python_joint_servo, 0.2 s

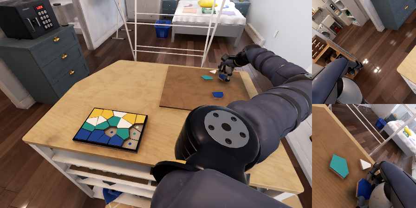R joints 97 125 -101 62 96 -47 -12, 97 -864 26, 0 0 -100, 59 -80 0, 24, tips 17 20 107, 16 73 108, 6 44 66, -10 41 58, -21 40 53. L joints 94 12 -69 83 55 -97 63, 610 -9 232, 1 0 -100, -100 0 -1, 96, tips 15 12 123, 21 -106 124, 4 -106 125, -13 -107 122, -28 -104 102. Torso joints 636. Base. Head -61 44. Camera 90 -73 497, 35 -63 -70, -88 -48 0
right.servo_j([1.693, 2.183, -1.764, 1.084, 1.684, -0.820, -0.214])
right.gripper.move(0.024)
right.move_thumb(0.017, 0.020, 0.107)
right.move_index(0.016, 0.073, 0.108)
right.move_middle(0.006, 0.044, 0.066)
right.move_ring(-0.010, 0.041, 0.058)
right.move_little(-0.021, 0.040, 0.053)
left.servo_j([1.635, 0.201, -1.205, 1.440, 0.965, -1.698, 1.094])
left.gripper.move(0.096)
left.move_thumb(0.015, 0.012, 0.123)
left.move_index(0.021, -0.106, 0.124)
left.move_middle(0.004, -0.106, 0.125)
left.move_ring(-0.013, -0.107, 0.122)
left.move_little(-0.028, -0.104, 0.102)
torso.move(0.636)
base.move(0.000, 0.000, 0.000)
head.move(-1.067, 0.772)

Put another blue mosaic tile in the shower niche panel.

right.servo_j([1.649, 2.187, -1.724, 1.151, 1.663, -0.831, -0.157])
right.gripper.move(0.009)
right.move_thumb(0.017, 0.028, 0.105)
right.move_index(0.018, 0.066, 0.105)
right.move_middle(0.006, 0.044, 0.064)
right.move_ring(-0.010, 0.042, 0.057)
right.move_little(-0.021, 0.041, 0.052)
base.move(0.000, 0.000, 0.001)
head.move(-1.065, 0.772)
